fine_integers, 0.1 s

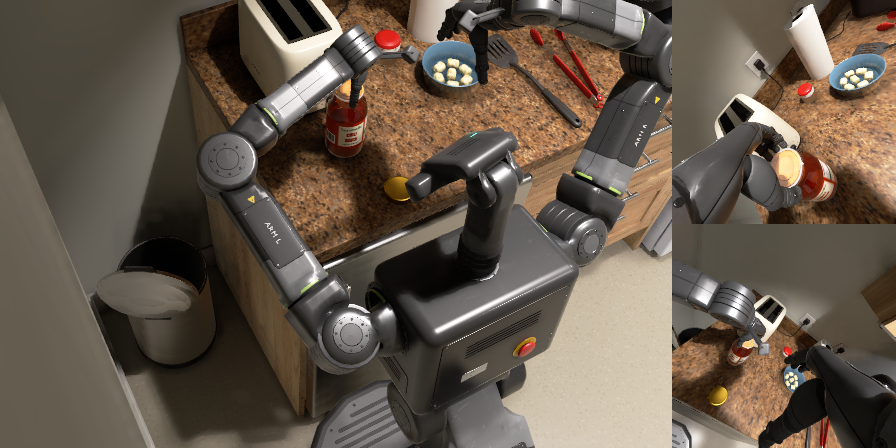R 334 -161 1299, 0 0 -100, 100 0 0, 96, tips 15 -12 123, 21 106 124, 4 106 125, -13 107 122, -28 104 102. L 520 -63 1094, 1 1 -100, -91 41 0, 60, tips 15 -12 125, 21 -86 125, 4 -88 125, -13 -79 122, -27 -73 109. Camera -423 543 2217, 49 -31 -82, -48 -88 5
33402,-16135,129913,-22217,-22171,-29,9600,1492,-1201,12307,2112,10562,12425,394,10631,12533,-1256,10666,12164,-2815,10434,10224,52035,-6332,109423,-17047,26295,21,5994,1530,-1214,12476,2129,-8629,12543,387,-8788,12542,-1269,-7895,12201,-2747,-7278,10895

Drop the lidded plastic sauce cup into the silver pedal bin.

33406,-16129,129911,-22226,-22178,-30,9600,1492,-1200,12307,2112,10562,12425,393,10631,12533,-1256,10666,12164,-2816,10434,10224,51992,-6338,109422,-17050,26298,24,5689,1526,-1501,12474,2129,-8429,12543,390,-8707,12465,-1269,-8194,12201,-2747,-8378,10895
